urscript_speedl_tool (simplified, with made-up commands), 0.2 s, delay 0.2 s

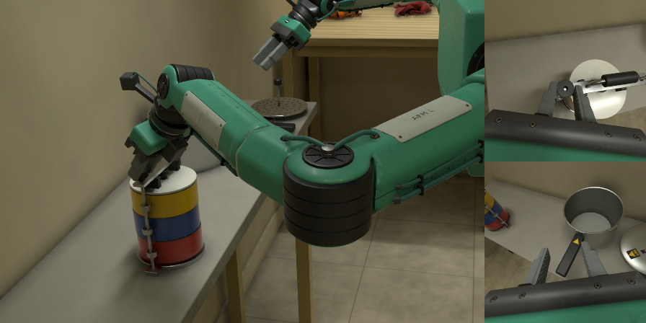R 17 451 1639, -73 64 -23, -30 1 95, 49. L -207 489 1134, -48 79 39, 62 -1 79, 26. Base. Camera 704, -3 39 92, 100 7 0

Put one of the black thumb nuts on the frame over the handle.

right: speedl(in_tool([0.000, 0.000, 0.000, 0.00, 0.00, 0.00]), a=5)
right: rq_move(140)
left: speedl(in_tool([0.003, 0.000, -0.004, 0.00, 0.00, 0.00]), a=5)
left: rq_move(208)
set_base([0.000, 0.000, 0.00])
